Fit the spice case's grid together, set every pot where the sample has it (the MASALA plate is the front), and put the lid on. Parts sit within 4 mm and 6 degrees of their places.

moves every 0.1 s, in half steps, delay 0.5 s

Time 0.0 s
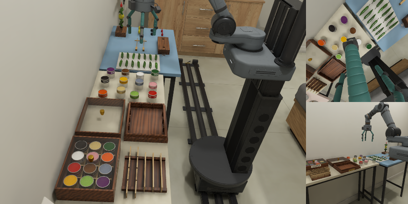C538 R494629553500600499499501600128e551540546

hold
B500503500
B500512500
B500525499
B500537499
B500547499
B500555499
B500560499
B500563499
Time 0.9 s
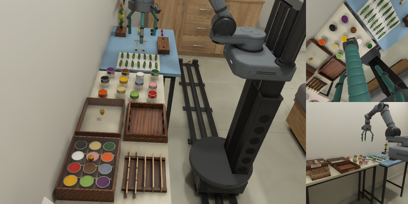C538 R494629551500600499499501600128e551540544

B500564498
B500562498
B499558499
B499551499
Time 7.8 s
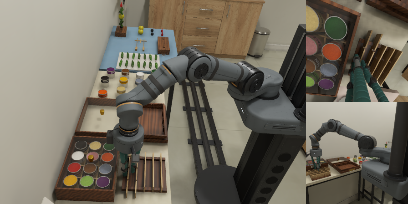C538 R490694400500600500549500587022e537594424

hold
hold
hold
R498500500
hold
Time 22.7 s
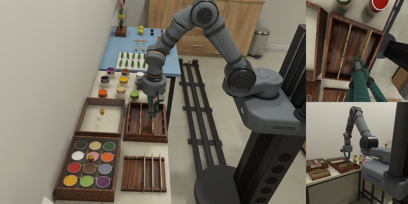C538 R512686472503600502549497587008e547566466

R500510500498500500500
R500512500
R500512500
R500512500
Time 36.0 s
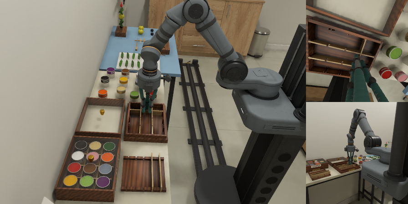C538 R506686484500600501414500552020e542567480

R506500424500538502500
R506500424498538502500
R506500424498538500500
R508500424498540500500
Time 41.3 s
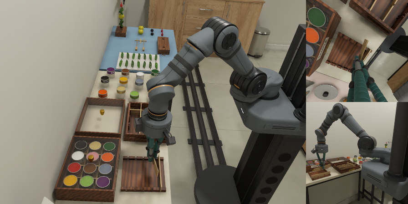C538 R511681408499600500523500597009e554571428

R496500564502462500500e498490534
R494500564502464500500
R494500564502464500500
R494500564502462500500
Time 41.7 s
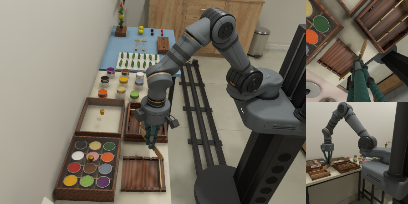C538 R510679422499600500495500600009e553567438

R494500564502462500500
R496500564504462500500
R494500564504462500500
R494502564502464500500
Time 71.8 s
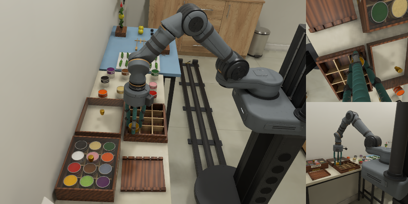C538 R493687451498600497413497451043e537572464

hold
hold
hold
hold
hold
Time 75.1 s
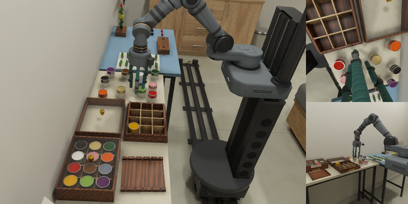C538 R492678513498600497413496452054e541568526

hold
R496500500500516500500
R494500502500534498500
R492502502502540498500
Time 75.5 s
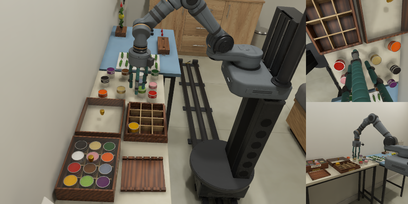C538 R492678512498600497413497451055e541568525

R492504502502538498500
R496506502500538498500
R496506502500538498500
R498508500502534498500
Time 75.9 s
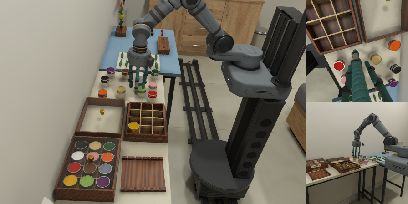C538 R492678512498600497410497456054e540569525

R498510500502528498500
R500506500500516500500
R500502500
R500500500500500500500
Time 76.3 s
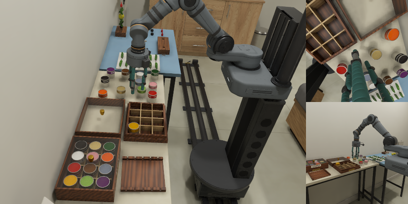C538 R490679513499600499401499484055e539570524

hold
hold
hold
R510490514
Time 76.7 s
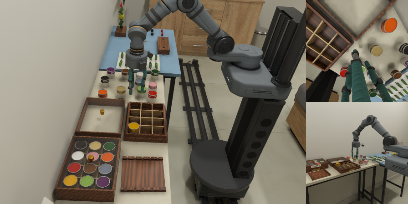C538 R490680513500600500400500505055e537572523

R518484530
R528488548
R534498558
R528508548
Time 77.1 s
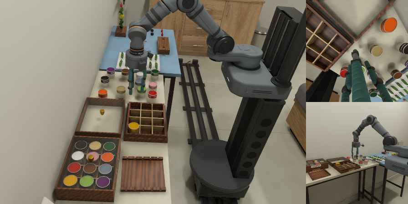C538 R490680513500600500400500505055e537572523

R518512530
R508510512
hold
hold
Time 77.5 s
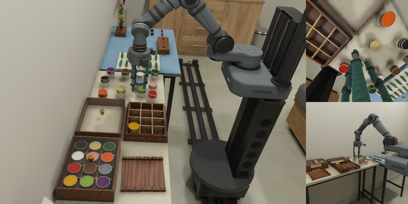C538 R494678519500600500400500505055e541568527

hold
hold
R500520500
R502538500
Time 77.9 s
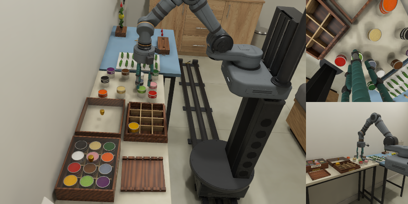C538 R498680526500600499400500505054e542566532

R502540500
R500530500
R500516500
R500506500
hold
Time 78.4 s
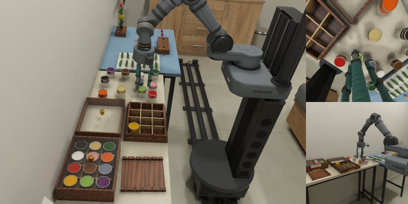C538 R498682526500600500400500505055e541567531

hold
R500500500500500500486
hold
hold
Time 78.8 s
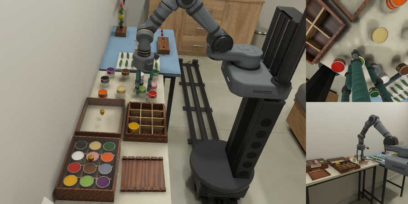C538 R498688526500600500400500505055e538570531

hold
hold
hold
R500498500500500500496
hold
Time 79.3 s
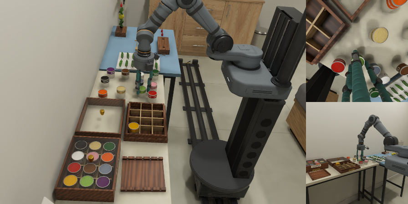C538 R498689526500600500400500505047e538570531

R500500500
hold
hold
hold
hold
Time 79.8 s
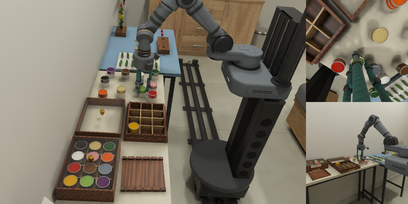C538 R498688526500600500400500505043e538570531

R500478500
R502454496
R504432482
R506422462500502500500
R508434434
R509454410502502500500
R511476398502502500500
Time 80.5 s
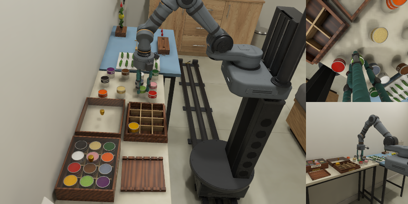C538 R498687526500600500400500505043e539569531

R511492396500502500500
R511500396
R511500396498502500500
R511500394498504500500
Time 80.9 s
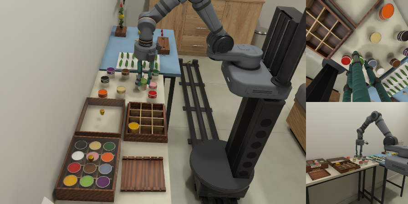C538 R499672518500600499400500506043e547563528

R511500394
R511500394500502500500
R511502396
R511508400498502502500
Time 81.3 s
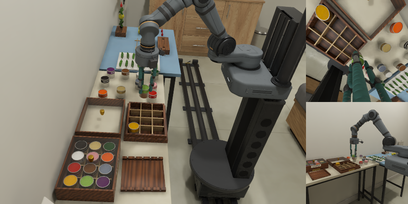C538 R501669495500600501400500507043e549564514

R509514410498502502500
R506520436
R502524464
R500516488
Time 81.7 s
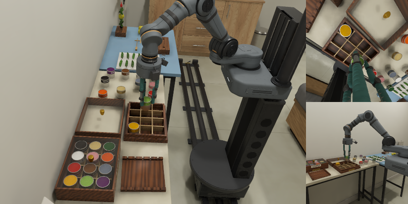C538 R504669472500600501400500510043e549568499

hold
hold
R500498500
hold
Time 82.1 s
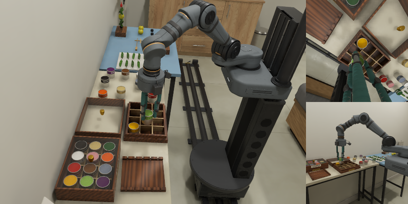C538 R506672453500600501401500511043e549575487

hold
hold
R498518500
R494538498500500498500
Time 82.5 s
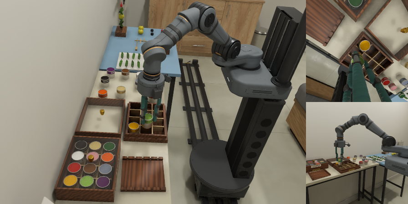C538 R506674452500600500401500511043e549576486

R496550498
R496548500
R502540500
R502528500
R500514500
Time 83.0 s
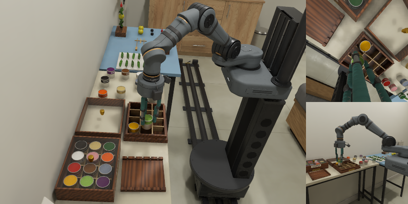C538 R506676452500600500401500511043e549577485

hold
hold
R500500500500500500511
hold
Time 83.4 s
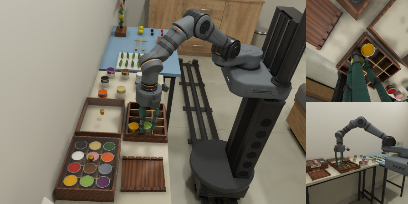C538 R506686451501600500401501511043e545582483

hold
hold
hold
hold
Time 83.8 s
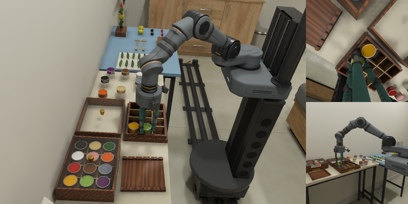C538 R505687451501600500401501511043e545583483

R500476500
R498450504
R488434528500500502500
R476436556
R464454580502500502500
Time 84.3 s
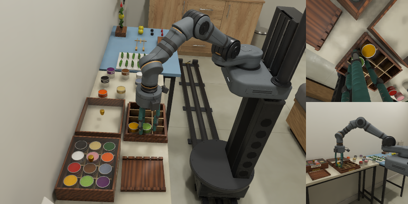C538 R505687451501600500401501511054e545583483

R459476594502500504500
R457492598
R457498600500500502500
R455500600502500504500
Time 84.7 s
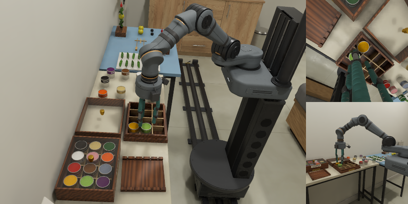C538 R504676455499600500401499511054e547578486

R457500598
R457500598502500504500
R455500600
R455500600500500504500
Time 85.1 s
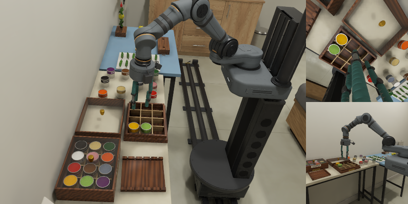C538 R495671476497600500401497511054e545572499

R455500600
R455498600502500504500
R455500600502500504500
R457500598502500504500
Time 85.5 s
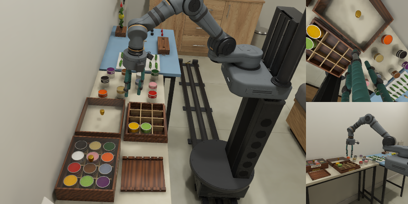C538 R485671497495600501401494510054e541571512

R457500600502500504500
R455500600500500504500
R455500600500500504500
R455500600500500504500
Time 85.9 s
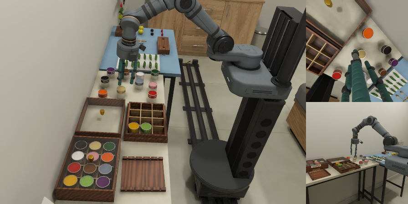C538 R475671520492600501401492510054e536573526

R455504596502500504500
R457514594502500506500
R463526582
R474534556
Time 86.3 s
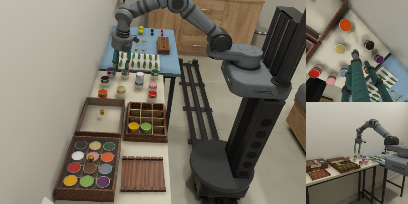C538 R466671542490599502401490510054e531578538

R484534526
R492520508502500504500
R498506500
hold
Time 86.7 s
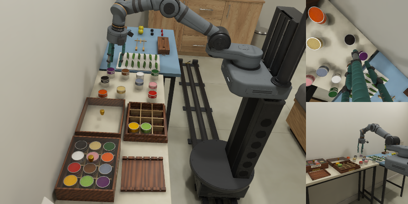C538 R457674563487599502401487510054e525588551

hold
hold
hold
hold
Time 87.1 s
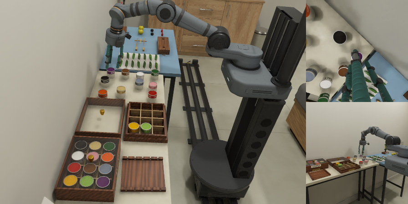C538 R454679568486599503401486509054e522595556

hold
hold
R496518500
R494538502
R494542502
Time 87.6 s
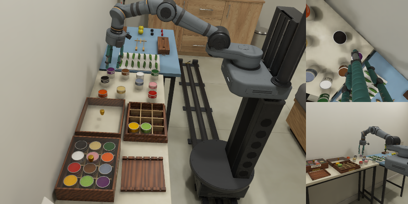C538 R454679568485599503402485509054e522594556

R494532502
R496516502
hold
R500500500
hold
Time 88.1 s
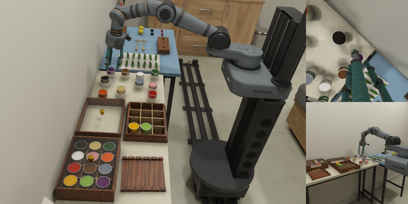C538 R454683568486599503402485509054e521597556

R500500498500500500486
hold
hold
hold
